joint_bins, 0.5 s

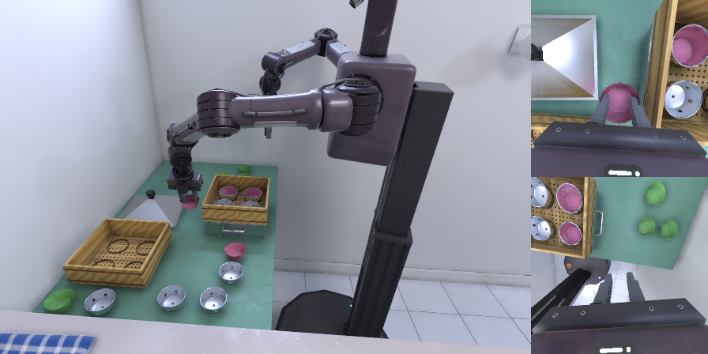R joints 121 52 -122 121 -74 12 125, 414 -225 287, 0 0 -100, 50 -87 0, 25. L joints 88 23 -119 67 -48 16 64, 597 122 122, 7 -24 -97, -97 -26 -1, 36. Torso joints 847. Base. Camera 65 900 715, 26 -84 -47, -95 -32 3

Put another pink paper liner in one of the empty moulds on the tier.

129 128 128 128 127 129 128 59 159 159 140 214 108 104 168 87 126 128 128 128
